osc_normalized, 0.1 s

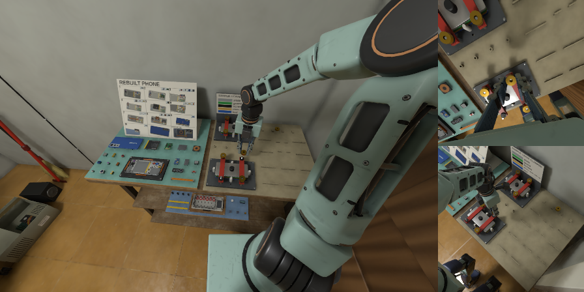R 446 20 97, 1 -1 -100, -31 -95 1, 25. Base. Head 0 49. Camera -3 135 639, 66 0 -75, 0 -100 0

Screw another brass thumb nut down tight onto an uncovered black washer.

[-0.005, 0.005, -0.010, 0.003, -0.005, 0.018, 1.00, 0.000, 0.000, 0.000, 0.000, 0.000]
